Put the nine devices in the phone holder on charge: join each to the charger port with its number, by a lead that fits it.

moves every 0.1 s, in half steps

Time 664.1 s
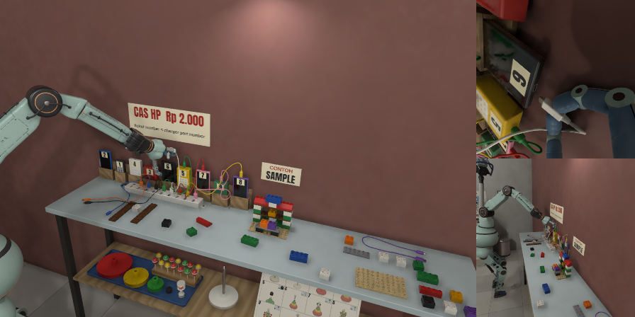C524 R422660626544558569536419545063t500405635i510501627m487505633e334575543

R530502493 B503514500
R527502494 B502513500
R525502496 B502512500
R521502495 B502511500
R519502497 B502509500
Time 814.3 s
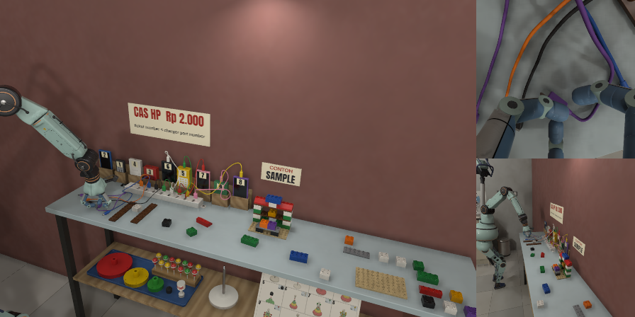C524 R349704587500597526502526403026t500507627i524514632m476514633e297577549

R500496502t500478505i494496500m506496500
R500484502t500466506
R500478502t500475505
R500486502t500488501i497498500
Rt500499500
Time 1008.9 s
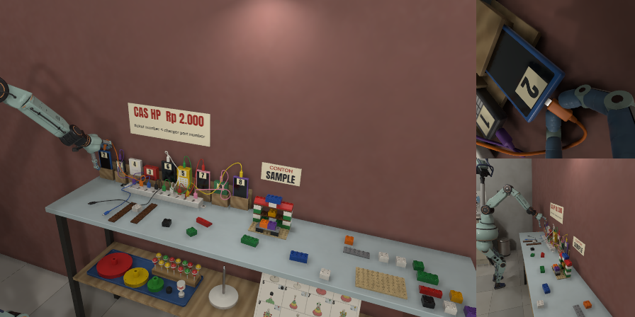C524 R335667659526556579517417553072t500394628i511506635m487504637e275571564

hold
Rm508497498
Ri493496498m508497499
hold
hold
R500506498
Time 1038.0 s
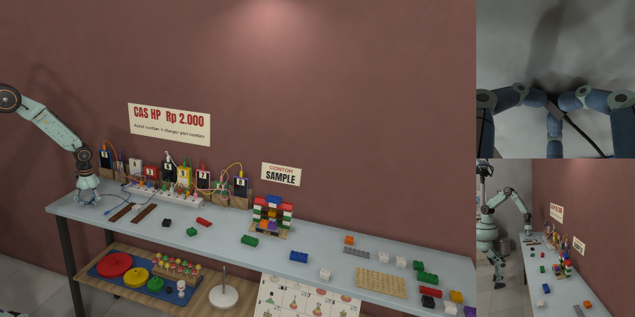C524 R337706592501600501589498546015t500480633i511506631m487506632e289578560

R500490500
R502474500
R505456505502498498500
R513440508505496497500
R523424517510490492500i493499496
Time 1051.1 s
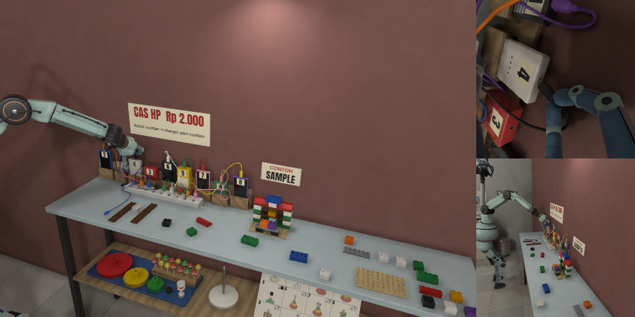C524 R379663638513565575539427556056t500409643i508502640m492502639e301586554

R493502505493500484500
R491502506493500480500
R493504507493500482500
R493504507491500482500
R493504507491500482500
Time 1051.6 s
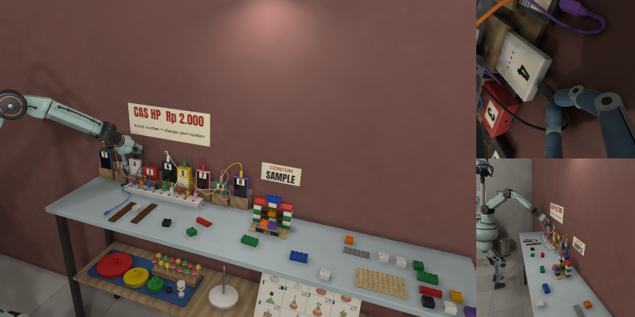C524 R378663639524566571527425561056t500409643i508502640m492502639e296582555

R495506503
R498508502
hold
R500510502500500500500
hold
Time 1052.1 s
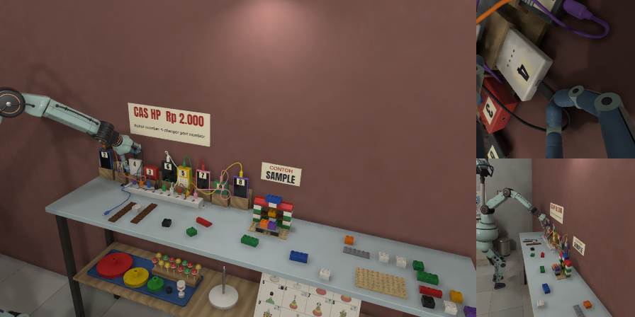C524 R377663640527566570524425562056t500409643i508503640m492503640e295581556

hold
hold
R500510498
hold
R498510498
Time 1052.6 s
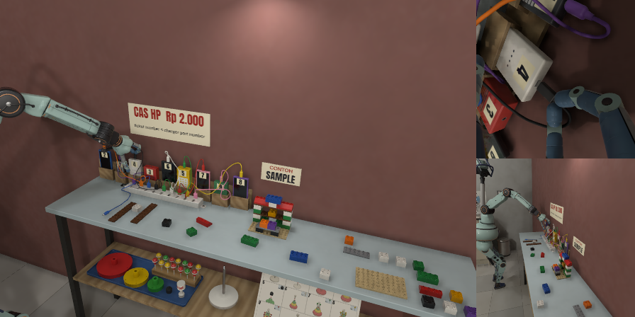C524 R377663640527566570524425562056t500409643i508503640m491503640e295581556

R497512495
R499512496
R501512496
R502514498
R502514500
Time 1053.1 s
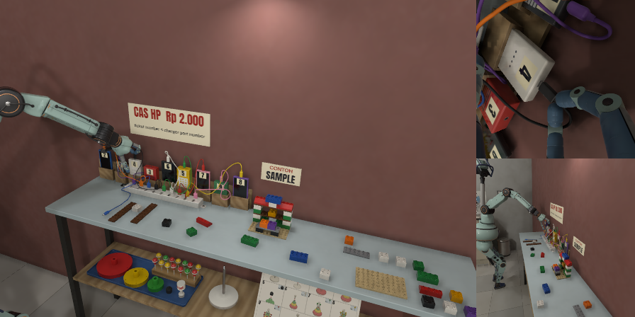C524 R377664639527566570523425562057t500409643i508505640m491505640e295580555

hold
R500514502
Ri488494492
hold
hold
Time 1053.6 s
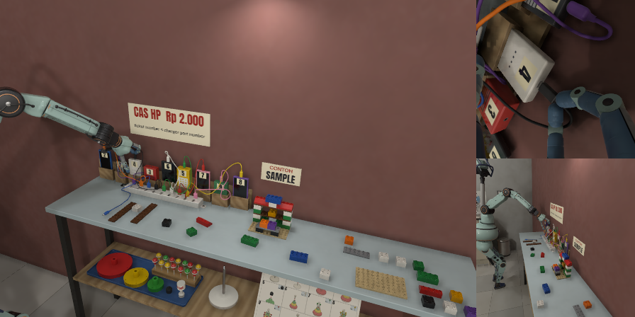C524 R377664639527566570523425562057t500409643i508505640m491505640e295581556

R498514500
R496514497
R499516496
R501512496
R500512498
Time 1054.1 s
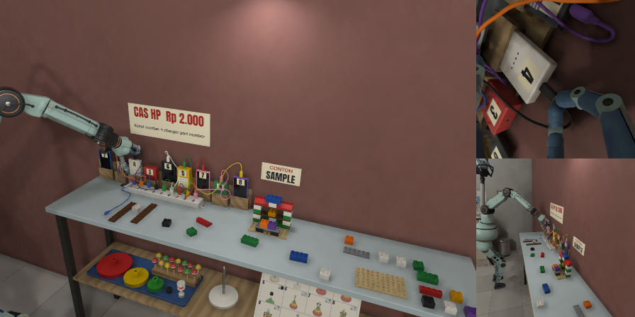C524 R376665638527566570523425562057t500409643i508505640m491505640e295580555

R502512498
R504514501
R502514502
hold
R500516500
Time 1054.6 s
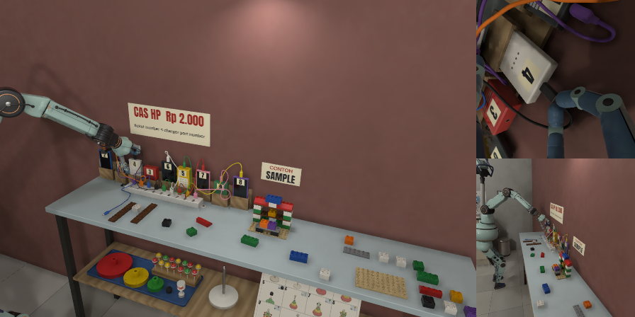C524 R377665639527566570523425562057t500409643i508505640m491505640e295581555

hold
hold
R500516500
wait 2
R500512502
R500508502
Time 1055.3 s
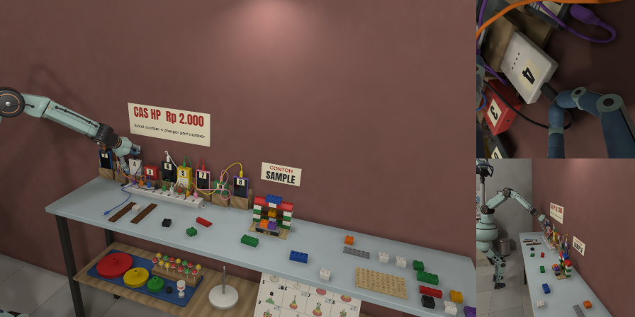C524 R376665639527566570523425562058t500409643i508506640m491506640e295580555

R500504502
R500500500
hold
hold
hold
Ri507504500m494504499
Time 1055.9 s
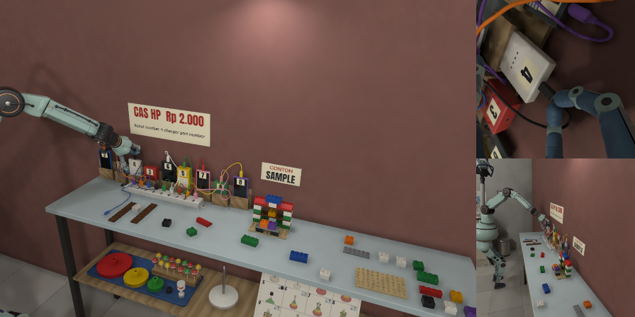C524 R376664639527566570524425562055t500410643i507503640m491503640e295580555

Ri506504499
hold
Ri510506504m490506504
Ri505503504m496503504
Ri500501503m501501503
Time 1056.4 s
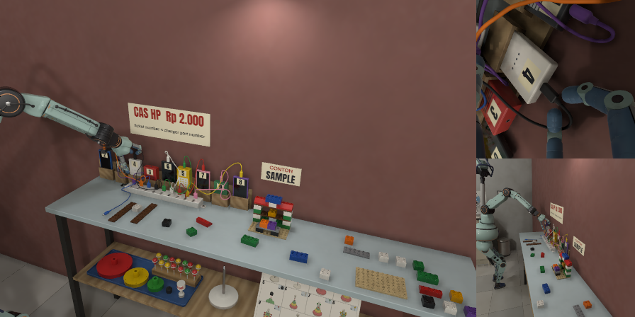C524 R376665639527567570524425562070t500410643i517509642m482509641e295580555

Ri498500502m504499502
Ri498500502m503499502
Rt500499500i500500503m500500503
Rt500498499i501501503m498501503
hold
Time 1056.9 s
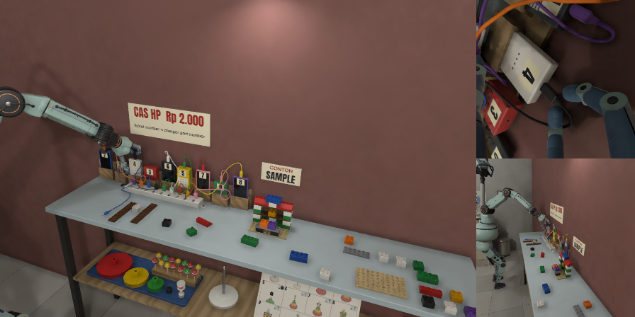C524 R376665639527567570524425562069t500408643i516509646m484509645e295580555

Rt500500499
hold
Rt500500499
R499498496
R494496489t500499500
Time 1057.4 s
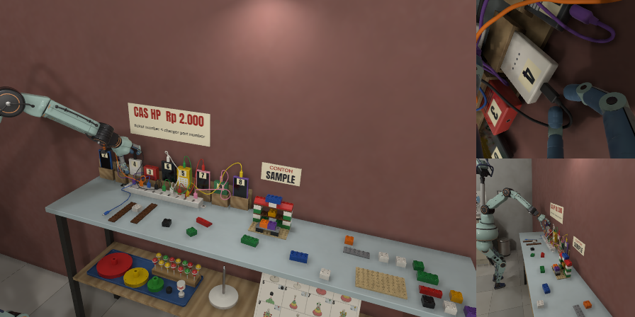C524 R376665638527567570524425562071t500408642i517510646m483509646e295580555

R491492480
R490490476
R487490473
R488492479
R492496488
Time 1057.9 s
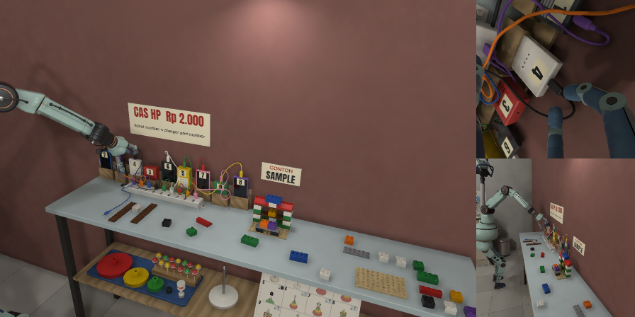C524 R373662632527567570524425562071t500407642i517510646m483509646e292575552

hold
hold
R493498484t500511504i499499494m501500494
R485496463498500500500t500523504i499499486m501500486
R479496439493502503500i500500487
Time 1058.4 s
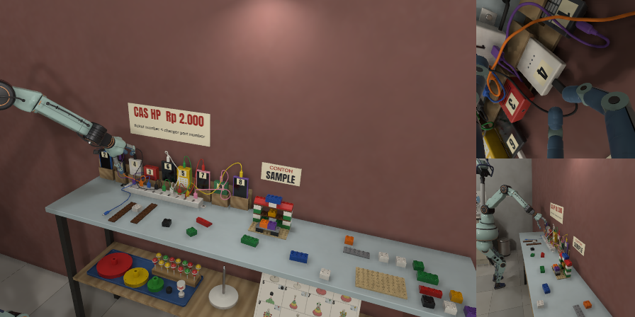C524 R371662628527567569524426563061t500418646i515508641m485508641e290572550

R475500424489504506500t500521501
R474506420477506514500t500521500
R478510421465508522500t500520500
R485514426459508525500t500515500
R492518431457510525500t500507500
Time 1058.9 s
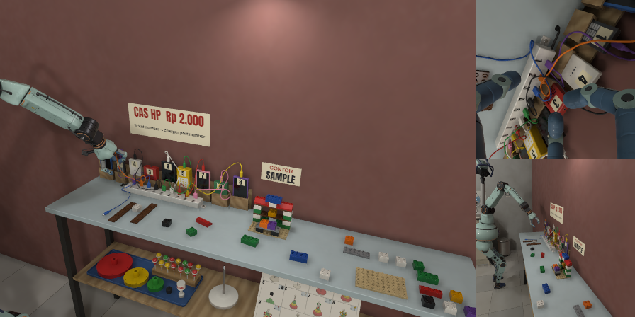C524 R365663607520584551536446576042t500450647i516509633m484509632e286565544

R498522436454512526500t500498500
R499524441453512526500t500490500
R502526443453512526500t500487500
R504530446453512524500t500490500
R506536448455512524500t500486501i497498499m502498499
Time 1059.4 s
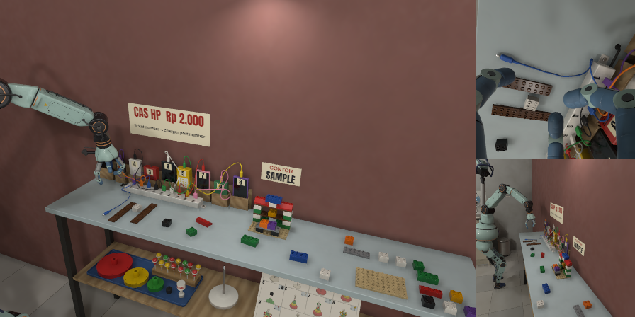C524 R364670590501599512552489585048t500440647i516509633m484509632e292572548

R507542450454512526500t500498502i491495495m508495495
R508550455455510524500t500497499i501500500m500500501
R510560459457510525500i502501501m498501501
R511562472464510520500
R511562484471506515500
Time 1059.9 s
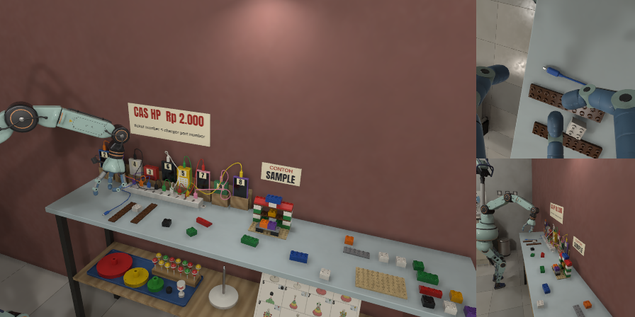C524 R366684578479595475558532575050t500434647i515508632m485508632e306596554

R507552493482504509500
R504540501
R502520502
R500508500
Rt500501500
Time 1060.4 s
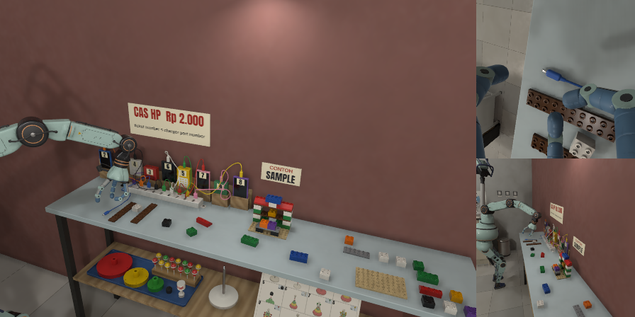C524 R367692577475591468557541571051t500434646i515509632m484509632e310608557

Rt500498502i494497496m506497496
Rt500509504i487493491m513493491
Rt500519503i482490485m518490485
Rt500519502i487492490m514492490
Rt500491497i510506507m491506507
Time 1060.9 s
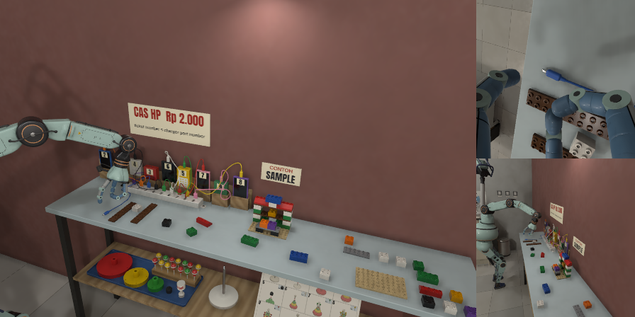C524 R367692577475591468557540571026t500449650i506500625m494501625e310608557

Rt500485497
hold
hold
hold
Rt500497500i499500500
Rt500499503i492496495m508496495
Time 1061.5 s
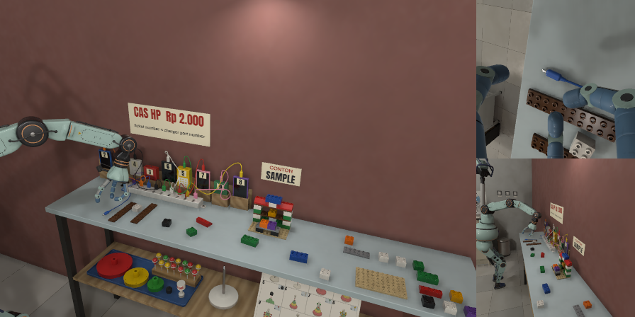C524 R367692577475592468557540571052t500434647i516509633m485509633e310608557

Rt500510504i485492489m515492489
Rt500519503i482490485m518490485
Rt500518501i488493490m512493490
Rt500512499i492497494m508496494
Rt500484496i509509508m491509507
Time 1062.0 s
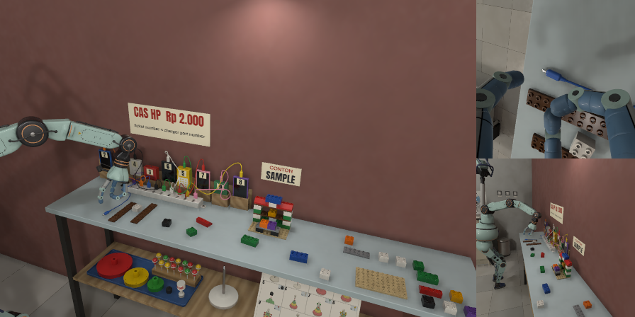C524 R367692577475592468557540571025t500452650i506500625m493500625e310608557

Rt500482496
hold
hold
Rm498501501
Rt500497500i500500499
Rt500499503i492496494m508495495
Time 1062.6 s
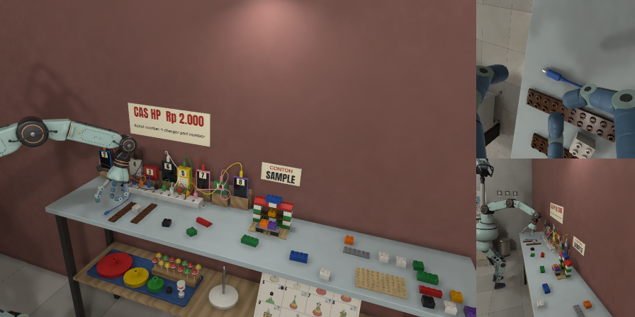C524 R367692577475591468557540571052t500433647i515509633m485509632e310608557

Rt500510504i486492489m515491489
Rt500509502i483490486m518490485
Rt500502500
Rt500520502
Rt500522501m510498492
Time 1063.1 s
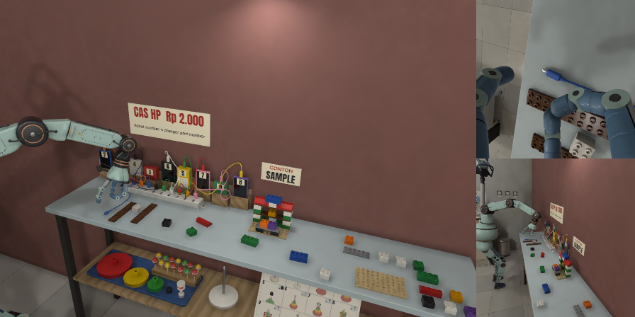C524 R367692577475592468558540571032t500441650i506500625m493499625e310608557

Rt500522501
Rt500522499
Rt500522497
Rt500522496
Rt500522494
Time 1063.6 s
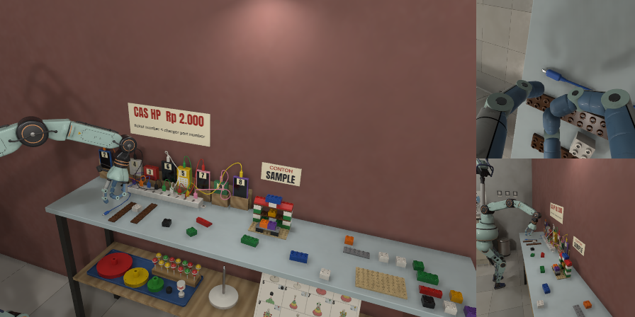C524 R367692577475591468557540571006t500479649i506499624m493499625e310608557

Rt500521492
Rt500520491
Rt500520489
Rt500519488
R500500500500498500500t500512489i500503505m501503505
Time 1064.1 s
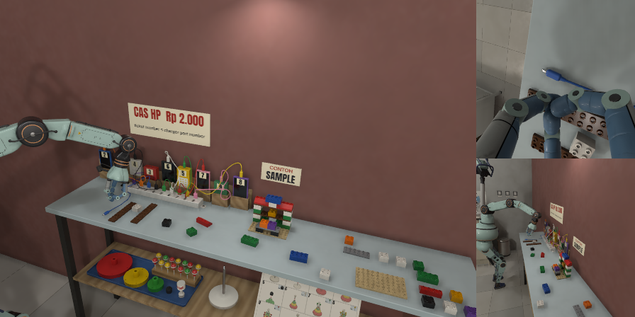C524 R367692577475592468557540571000t500502641i506500624m493500625e310608557

R498500502500492500500t500488492i510508508m491508508
R493500503500486500500t500481494i509508508m491508508
R491498504500482500500t500483496
R491500504500480500500t500489497
R491500504500480500500
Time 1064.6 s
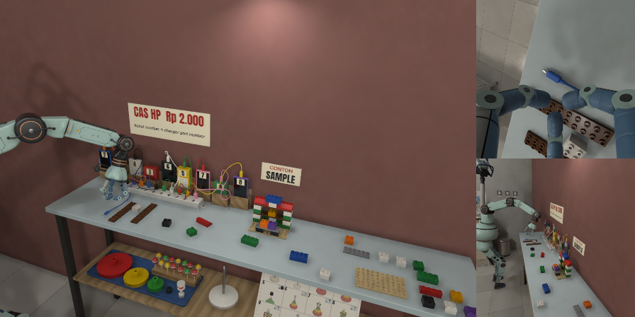C524 R365692578479591465548540578017t500484635i515509632m485508632e308605558

R491498504500480500500
R493500503
R498500502500496500500
hold
hold
